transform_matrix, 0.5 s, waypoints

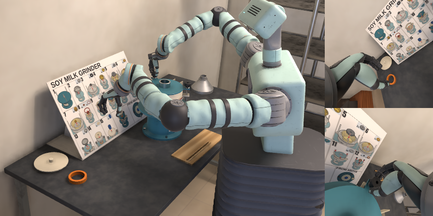R 525 -394 268, 0 0 -100, 50 -87 0, 33, tips 12 16 105, 20 61 105, 6 61 105. L 621 83 287, 0 1 -100, -96 27 1, 39, tips 13 -13 104, 20 -65 106, 5 -65 105. Base. Camera 307 1327 978, 9 -88 -46, -99 -12 5
right matrix: 0.866 0.500 -0.004 0.525 0.500 -0.866 -0.004 -0.394 -0.005 0.001 -1.000 0.268; gripper: 0.033; thumb: 0.012 0.016 0.105; index: 0.020 0.061 0.105; middle: 0.006 0.061 0.105
left matrix: -0.269 -0.963 -0.003 0.621 -0.963 0.269 0.008 0.083 -0.007 0.005 -1.000 0.287; gripper: 0.039; thumb: 0.013 -0.013 0.104; index: 0.020 -0.065 0.106; middle: 0.005 -0.065 0.105
base: 0.000 0.000 0.000

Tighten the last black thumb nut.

right matrix: -0.027 1.000 -0.007 0.524 1.000 0.027 -0.003 -0.394 -0.003 -0.007 -1.000 0.267; index: 0.020 0.062 0.105; middle: 0.006 0.062 0.105
left matrix: -0.268 -0.963 -0.003 0.621 -0.963 0.268 0.008 0.083 -0.006 0.005 -1.000 0.288; index: 0.020 -0.066 0.105; middle: 0.005 -0.066 0.105
base: 0.000 0.000 -0.001
